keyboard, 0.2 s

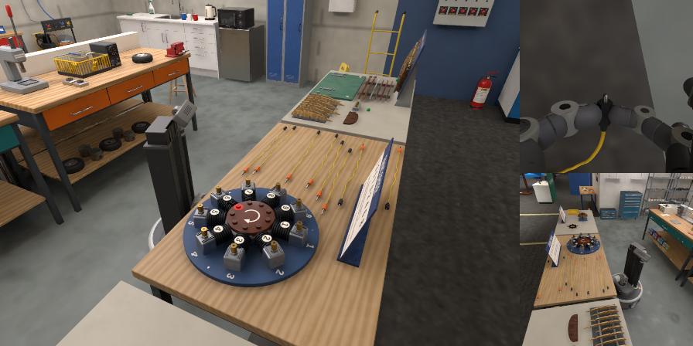R 297 1540 1461, -11 99 -10, -72 -1 69, 6, tips 0 -17 158, 30 95 176, 0 12 160, -30 95 176. Base. Camera 1644, 0 56 83, 100 0 0

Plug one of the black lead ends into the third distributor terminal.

> x6 B -63 -1 1.8
